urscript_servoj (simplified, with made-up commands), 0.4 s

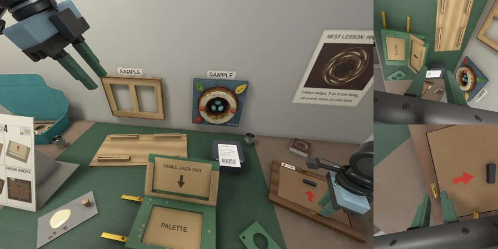R joints 125 58 -117 105 93 -72 -28, 482 -333 62, 0 1 -100, 96 -29 0, 20. L joints 1 128 50 103 129 -79 132, 460 279 414, 29 -23 -93, 96 7 29, 34. Torso joints 436. Base. Camera 183 18 524, 79 17 -59, 21 -98 0
right: servoj([2.1900, 1.0118, -2.0348, 1.8248, 1.6152, -1.2638, -0.4944])
right: rq_move(209)
left: servoj([0.0249, 2.2338, 0.8683, 1.7911, 2.2511, -1.3753, 2.2990])
left: rq_move(176)
set_torso([0.436])
set_base([0.000, 0.000, 0.0000])

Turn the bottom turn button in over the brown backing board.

right: servoj([2.1357, 0.9982, -2.0430, 1.8088, 1.5845, -1.2225, -0.4882])
right: rq_move(255)
